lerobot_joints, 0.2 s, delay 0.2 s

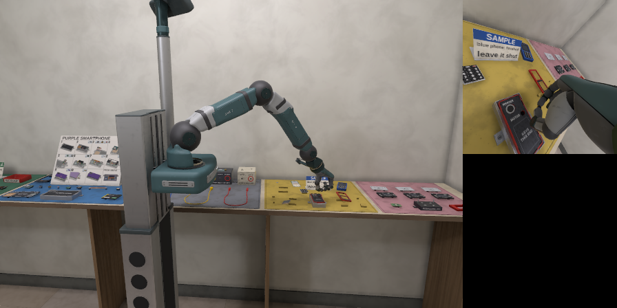R joints -30 58 86 0 4, 626 345 905, -2 3 -100, 89 45 0, 0, tips 17 34 106, 19 56 108, 7 43 69. Torso joints 743. Base. Camera 359 -1070 1405, -12 97 -22, 99 12 -1
{"j1.pos": -29.9, "j2.pos": 57.8, "j3.pos": 85.6, "j4.pos": -0.2, "j5.pos": 3.7, "grip.pos": 0, "thumb_x.pos": 17.5, "thumb_y.pos": 34.4, "thumb_z.pos": 106.1, "index_x.pos": 18.6, "index_y.pos": 55.9, "index_z.pos": 107.5, "middle_x.pos": 6.6, "middle_y.pos": 43.3, "middle_z.pos": 69.4, "t1.pos": 742.6, "forward.pos": 0.0, "left.pos": 0.0, "turn_left.pos": 0.0}

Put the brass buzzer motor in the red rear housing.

{"j1.pos": -29.1, "j2.pos": 60.2, "j3.pos": 81.9, "j4.pos": 0.9, "j5.pos": 3.7, "grip.pos": 0, "thumb_x.pos": 17.5, "thumb_y.pos": 35.8, "thumb_z.pos": 105.6, "index_x.pos": 18.5, "index_y.pos": 54.8, "index_z.pos": 107.1, "middle_x.pos": 6.5, "middle_y.pos": 43.3, "middle_z.pos": 69.3, "t1.pos": 742.6, "forward.pos": -0.1, "left.pos": 0.0, "turn_left.pos": 0.0}
